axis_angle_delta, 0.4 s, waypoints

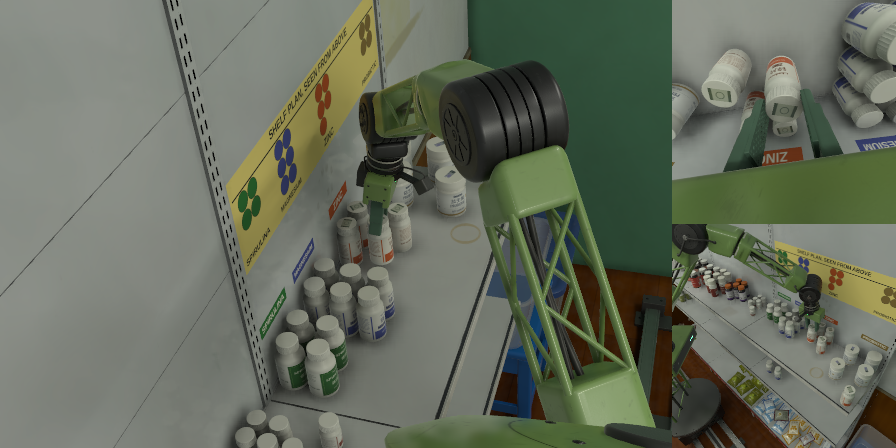R 933 -23 107, 10 13 -99, -79 61 0, 38. Base. Camera -299 449 1145, 75 -24 -61, -38 -92 -11

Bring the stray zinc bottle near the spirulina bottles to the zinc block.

position: 1.6 0.6 -0.2; rotation: 0.06 -0.07 -1.00 5.5; gripper: 3.0
base: 0.0 0.0 0.0
